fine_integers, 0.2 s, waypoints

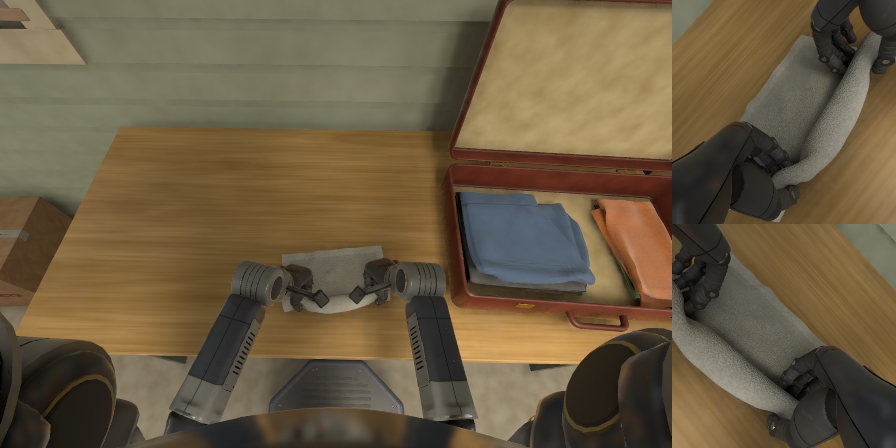R 329 -88 824, -25 0 -97, 92 31 -24, 26, tips 15 27 124, 21 67 125, 4 67 125, -12 68 122, -28 70 109. L 306 86 826, -31 0 -95, -91 30 30, 14, tips 15 -32 125, 21 -62 126, 4 -61 125, -13 -56 122, -28 -58 109. Base. Head 1 60. Camera 98 1 1561, 50 1 -87, 2 -100 0
32869,-8817,82404,-17172,-23696,2207,2561,1524,2668,12392,2118,6730,12520,387,6729,12539,-1226,6840,12168,-2800,6993,10928,30593,8627,82624,17030,-23111,-2679,1380,1529,-3246,12459,2102,-6178,12557,408,-6073,12538,-1264,-5615,12152,-2781,-5807,10940,0,0,0,182,10485

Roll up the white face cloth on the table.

33229,-8800,82600,-16768,-23134,2855,2574,1536,2673,12391,2116,6733,12517,389,6744,12542,-1224,6844,12165,-2795,7010,10929,31056,8646,82727,16606,-22539,-3276,1220,1529,-3346,12459,2102,-6138,12553,408,-5973,12538,-1265,-5602,12152,-2778,-5733,10940,7,-15,-1,198,10463
